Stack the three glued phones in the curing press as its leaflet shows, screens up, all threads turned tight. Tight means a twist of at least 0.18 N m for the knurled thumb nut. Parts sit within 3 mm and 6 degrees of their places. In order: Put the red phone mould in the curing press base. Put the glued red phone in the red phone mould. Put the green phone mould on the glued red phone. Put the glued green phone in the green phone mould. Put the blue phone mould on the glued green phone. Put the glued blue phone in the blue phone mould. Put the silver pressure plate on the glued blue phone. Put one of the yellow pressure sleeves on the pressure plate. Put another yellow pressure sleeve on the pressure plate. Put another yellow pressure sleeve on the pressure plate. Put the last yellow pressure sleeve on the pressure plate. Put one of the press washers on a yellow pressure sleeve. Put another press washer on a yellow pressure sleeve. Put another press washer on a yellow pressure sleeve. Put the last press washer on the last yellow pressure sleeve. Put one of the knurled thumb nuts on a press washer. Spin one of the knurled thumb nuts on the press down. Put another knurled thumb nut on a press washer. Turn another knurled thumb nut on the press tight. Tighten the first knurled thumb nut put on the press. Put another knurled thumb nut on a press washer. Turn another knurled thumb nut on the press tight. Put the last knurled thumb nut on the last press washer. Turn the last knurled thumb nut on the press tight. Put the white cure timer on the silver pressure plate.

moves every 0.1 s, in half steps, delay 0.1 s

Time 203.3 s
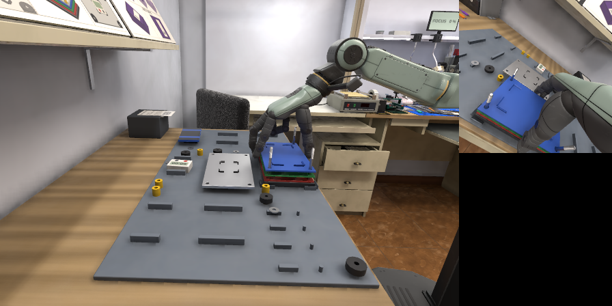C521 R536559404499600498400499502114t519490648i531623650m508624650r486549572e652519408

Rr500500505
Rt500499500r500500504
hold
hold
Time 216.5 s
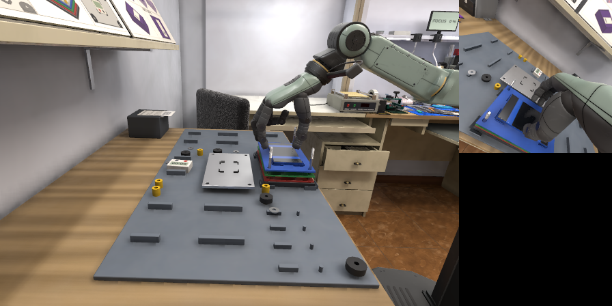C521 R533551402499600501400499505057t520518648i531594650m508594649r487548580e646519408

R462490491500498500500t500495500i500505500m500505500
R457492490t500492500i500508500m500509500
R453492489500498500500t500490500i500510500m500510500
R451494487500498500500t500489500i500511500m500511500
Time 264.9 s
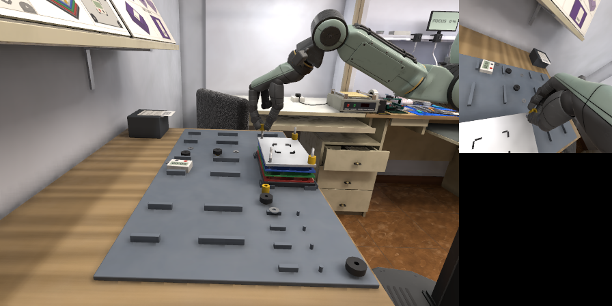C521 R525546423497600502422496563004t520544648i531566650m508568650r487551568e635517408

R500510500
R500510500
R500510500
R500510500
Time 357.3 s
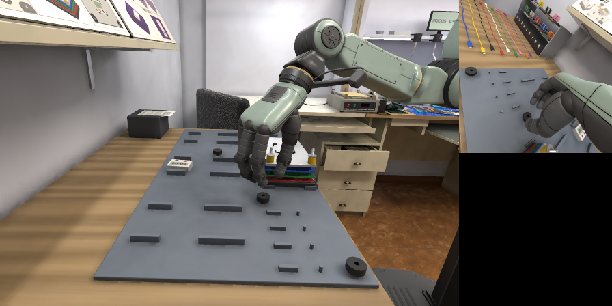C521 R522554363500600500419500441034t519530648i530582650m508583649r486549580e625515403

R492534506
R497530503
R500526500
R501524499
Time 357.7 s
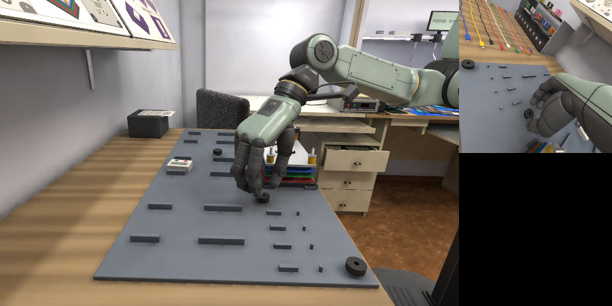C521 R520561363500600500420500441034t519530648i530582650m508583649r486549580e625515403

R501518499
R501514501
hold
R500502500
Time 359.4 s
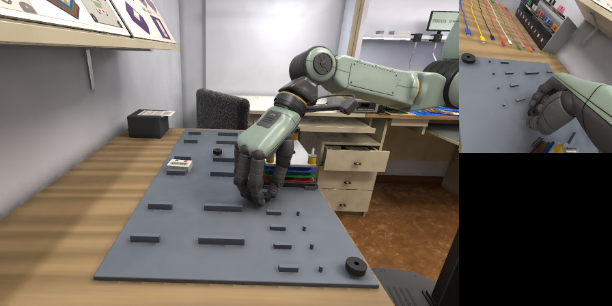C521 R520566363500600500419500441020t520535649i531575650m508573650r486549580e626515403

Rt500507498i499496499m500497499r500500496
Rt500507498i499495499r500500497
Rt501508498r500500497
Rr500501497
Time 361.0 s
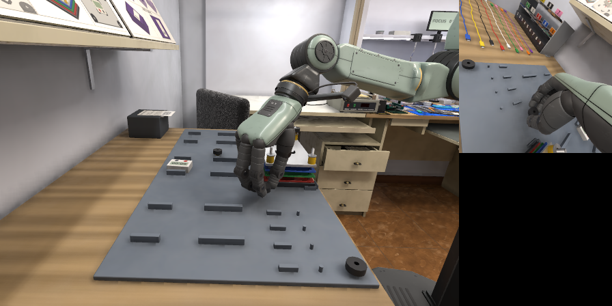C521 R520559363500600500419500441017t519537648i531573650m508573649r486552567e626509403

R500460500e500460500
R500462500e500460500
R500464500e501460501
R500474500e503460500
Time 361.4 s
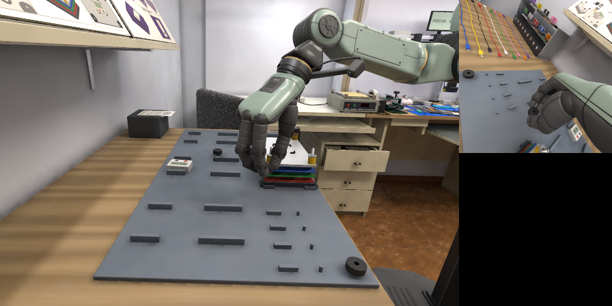C521 R520549363500600500419500441017t519537649i531573650m508573649r486552567e626501403

R500488500
hold
hold
hold
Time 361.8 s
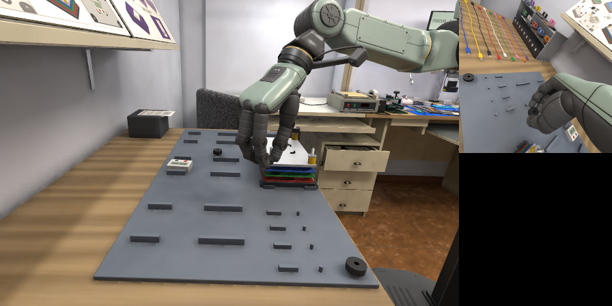C521 R521546363500600500419500441017t519537649i531573650m508573649r486552567e626495403

hold
R502486507
R505476515500496503500
R510480534500486503500
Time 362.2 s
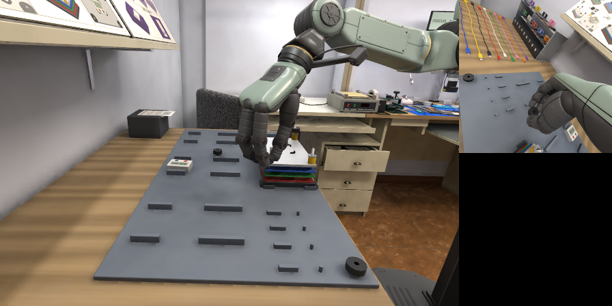C521 R521546364500600500420500441017t519537649i531573650m508573649r486552567e626496403

R514486552499478501500
R516490562497474500500t501511497i499494498m500497499
R515496560499476499500t501512497i499493498m500496499
R511500546499480499500
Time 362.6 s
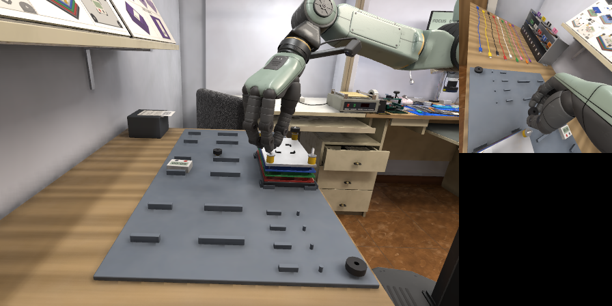C521 R523541374498600499429498430017t519537649i531573650m508573649r486552567e627496406

R507502531499486499500
R502502516
hold
hold
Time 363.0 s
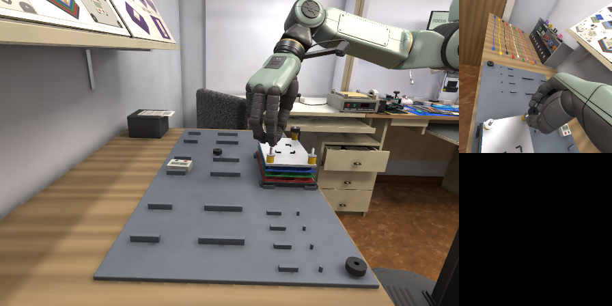C521 R525542381499600497437497422017t520538649i531574650m508573650r486552567e626496408

hold
R501502499501500499500
R501506499
R501508499
R500510500
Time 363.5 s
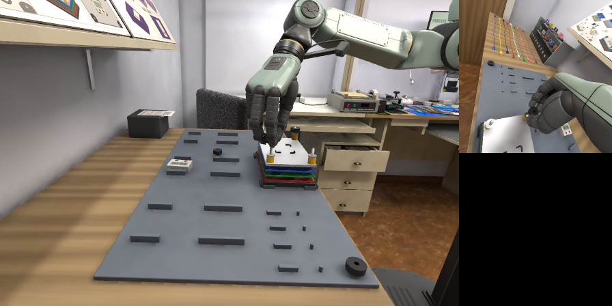C521 R525542381500600498437498422017t520538649i531574650m508573650r486552567e626496408

R500510500
R500510500
R501510501
R501510501
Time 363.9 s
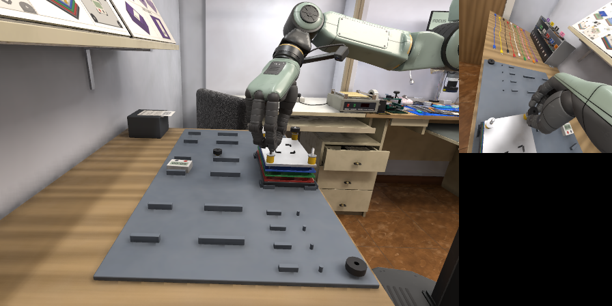C521 R525544381500600498437498422017t520538649i531574650m508573650r486552567e626496408

R500510500
R500508500
R500504500
hold
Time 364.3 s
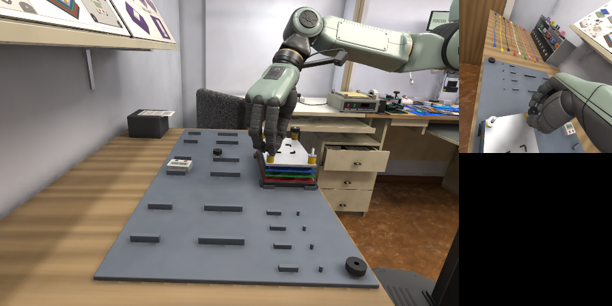C521 R525547381500600498437498422016t519538649i531574650m508573650r486552567e626496408

hold
R500500500501514501500
R500500500501532501500
R501500499500546500500
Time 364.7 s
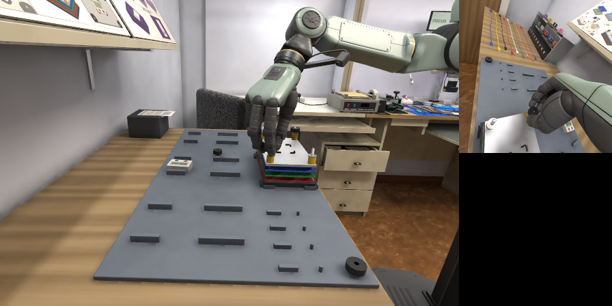C521 R525547381499600499431499428016t519538649i531574650m508573650r486552567e628496408

R501500499500556500500
R501500499500558500500
R500500500500556503500
R500500500500556503500
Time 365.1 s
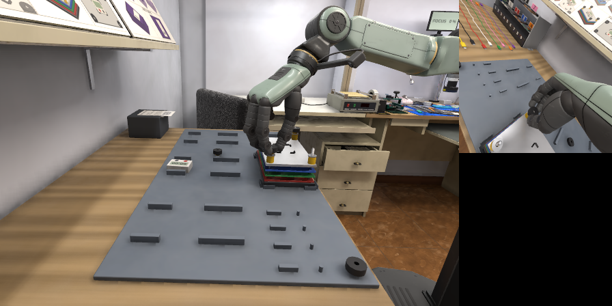C521 R525547381499600499408499461016t519538649i531574650m508573650r486552567e636498407

R500500500500554500500t503511497
R499500499500554500500
R499500499501542501500t501506499i499496499m500497499
R500500500501520501500t499500500i500501500m500501500
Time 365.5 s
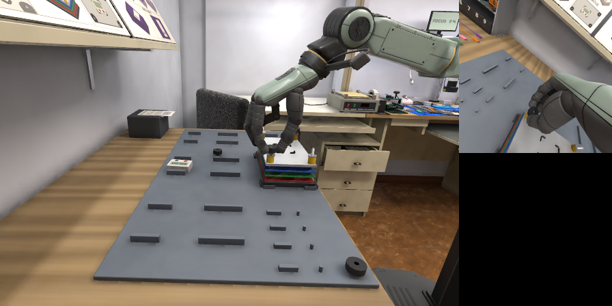C521 R525547381498600499400498501017t520538649i531574650m508573650r486552567e640498406

R500500500
Rt500500499i500501500m500501500
Rt500499500i500501500m500501500
Rt500499500i500501500m500502500
Rt500495500i500505500m500505500r500500501
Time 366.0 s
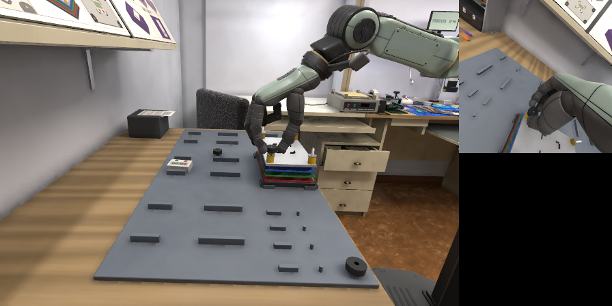C521 R525547381498600500400498506021t519536649i531576650m508575650r486552567e640498405

Rt500493500i500508500m500508500r500498506
Rm500507500r500497508
Rr500497508
Rr500499506
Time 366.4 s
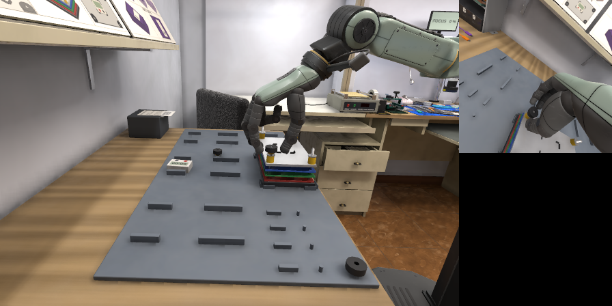C521 R525547381498600500400498506035t519529649i531583650m508583650r486549574e640498405

Rr500500504
R500500500500492500500
R500500500499476499500
R500500500499462499500r500500501
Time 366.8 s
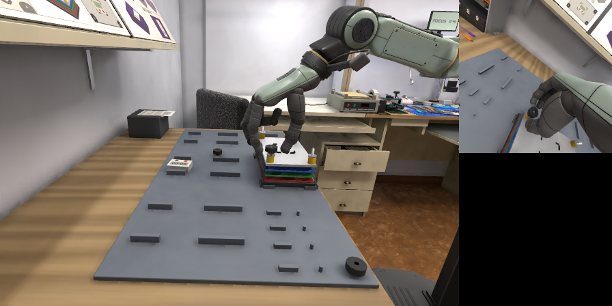C521 R525547381498600500400498501036t519529649i531584650m508584650r486548579e640498405

R500500503500452500500
R500500503500448500500
R499500501500446500500
R500500500500444500500
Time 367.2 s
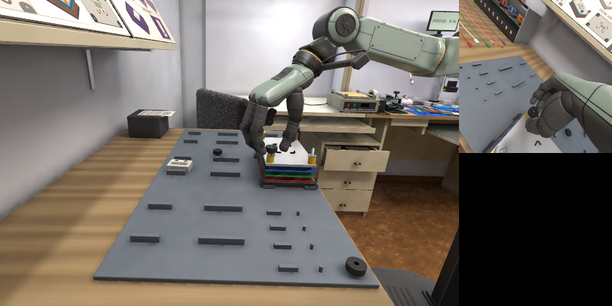C521 R525547381498600499406498465036t519529649i531584650m508584650r486548580e638498406

R501500501500442500500
R500500503499440499500
R499500501500436497500
R499500501501430499500
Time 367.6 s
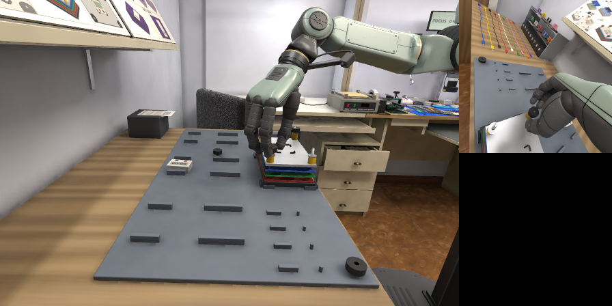C521 R525547381499600498432498427036t519529649i531584650m508584650r486548580e630497408

R499500501500424500500
R499500501500434497500
R497504497503464497500
R498506496504490498500
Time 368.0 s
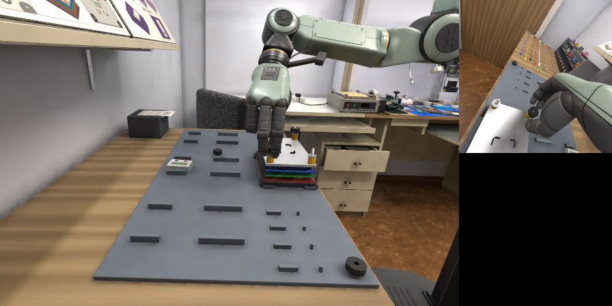C521 R525547381500600499472498404036t519529649i531584650m508584650r486548580e615492410

R501504496503500500500
hold
hold
hold
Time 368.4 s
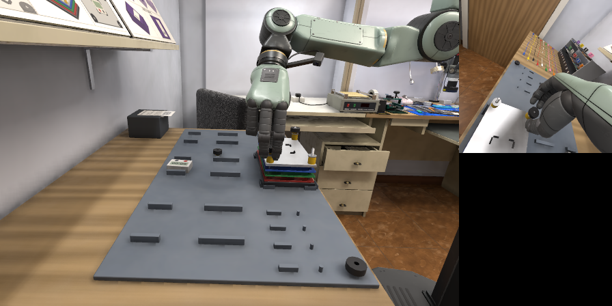C521 R525548381500600500476500403036t519529649i531584650m508584650r486548580e613492409

hold
R511500480
R521500460
R514500453
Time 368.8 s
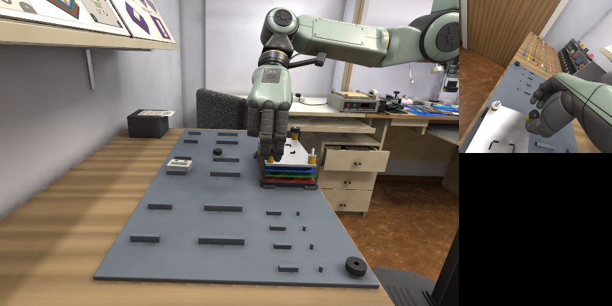C521 R526548378500600500476500403038t519527649i531584650m508584650r486548580e614492409

R496500455
R473500464t500507499
R457500479t498507499
R453498506t495506499
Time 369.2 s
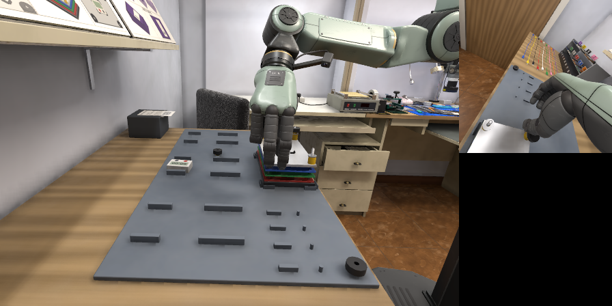C521 R525548369500600501476501403037t525528649i531584650m508584650r486548580e614492406

R460500531t493501500
R483500544t494497500
R509500546t496494501
R528500534t499495500
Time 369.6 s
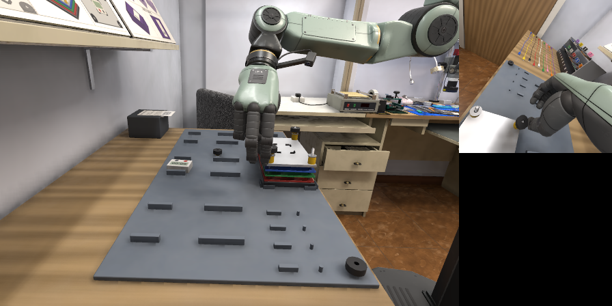C521 R519548374500600500476501403031t518534648i531584650m508584650r486548580e607489407

R537502516t501494501
R538502492t504495501
R532502475t506498501
R517502461t507502500
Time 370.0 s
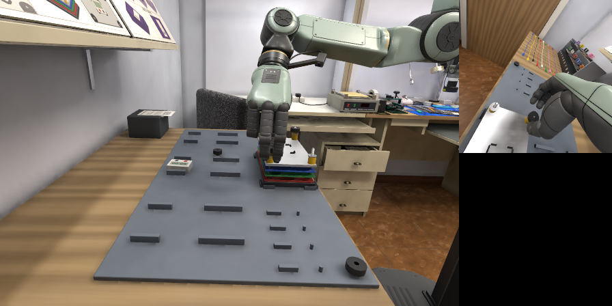C521 R526548377500600500476500403042t514523649i531584650m508584650r486548580e614492408

R497500456t506505500
R475500463t503508499
R458500477t500509499
R453498503t496508499
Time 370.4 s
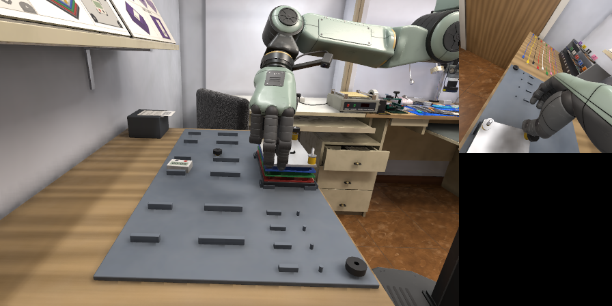C521 R525548369500600501476501403039t527526649i531584650m508584650r486548580e614492406

R459498530t493503499
R480500545t492498500
R506502547t494493501
R528502534t497490502
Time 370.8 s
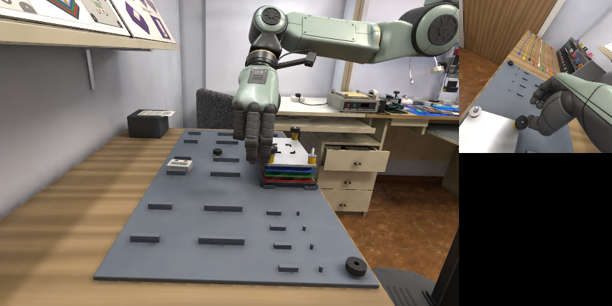C521 R518548374500600500476500403027t520538647i531584650m508584650r486548580e607489407

R540500518t499490502
R541500494t503493501
R535502475t505497501
R517502461t505501500
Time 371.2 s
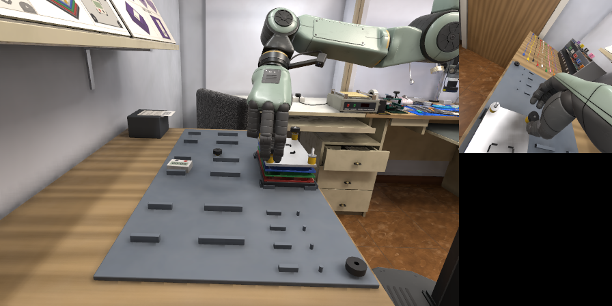C521 R526548377500600500476500403041t515524649i531584650m508584650r486548580e614492408

R496500455t505504500
R472500463t503506499
R455500477t500508499
R452498504t496507499
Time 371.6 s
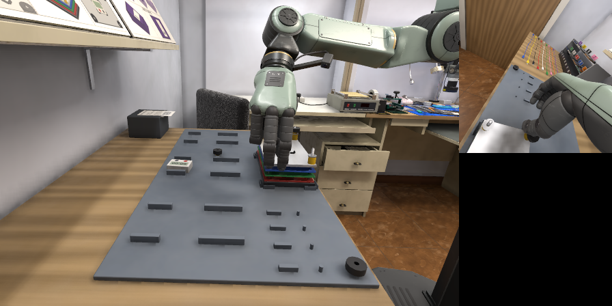C521 R525548369500600501476501403040t526525649i531584650m508584650r486548580e614492406

R457500531t493503499
R480502547t492498500
R506502549t494494501
R529502536t497492502
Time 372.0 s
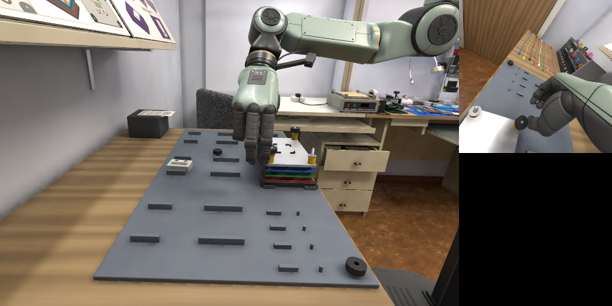C521 R518548374500600500476500403029t519536647i531584650m508584650r486548580e607489407

R542500517t500492501
R539500493t503495501
R533502473t505498501
R517500461t505501500
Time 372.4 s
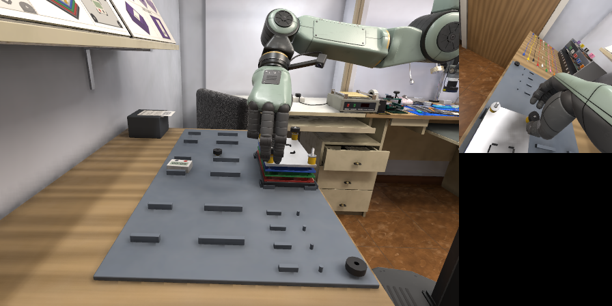C521 R526548377500600500476500403041t516524649i531584650m508584650r486548580e614492408

R497500456t505505500
R472500463t503507499
R454500476t500509499
R451498503t496508499
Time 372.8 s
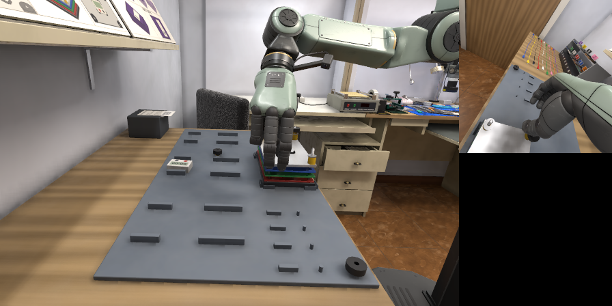C521 R525549369501600501476501403040t526525649i531584650m508584650r486548580e614492406

R457498531t493505499
R479500546t491499500
R504502551t493493501
R530502544t496492501
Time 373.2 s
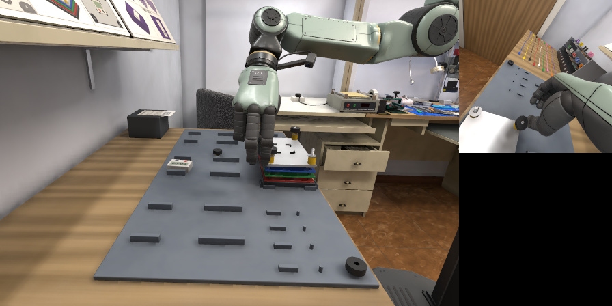C521 R519548375500600500476500403028t518537647i531584650m508584650r486548580e607489407

R541500533t500491501
R529500516t502493501
Rt503497501
Rt503500501
